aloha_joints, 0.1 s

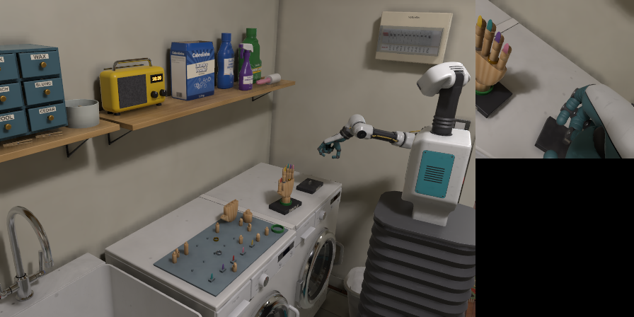R joints 2 71 121 58 -66 36, 454 -397 1093, 3 11 -99, 100 -4 2, 20, tips 16 22 107, 17 71 107, 6 43 74, -10 40 66, -22 39 60. Torso joints 430. Base. Camera 13 1426 1761, 43 -83 -35, -88 -47 3
[0.029, 1.246, 2.117, 1.010, -1.147, 0.635, 0.20, 0.016, 0.022, 0.107, 0.017, 0.071, 0.107, 0.006, 0.043, 0.074, -0.010, 0.040, 0.066, -0.022, 0.039, 0.060, 0.430, 0.000, 0.000, 0.000]

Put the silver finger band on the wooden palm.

[0.069, 1.028, 2.143, 0.814, -1.299, 0.634, 0.21, 0.016, 0.022, 0.107, 0.017, 0.071, 0.107, 0.006, 0.043, 0.074, -0.010, 0.040, 0.066, -0.022, 0.039, 0.060, 0.430, 0.000, 0.000, 0.000]
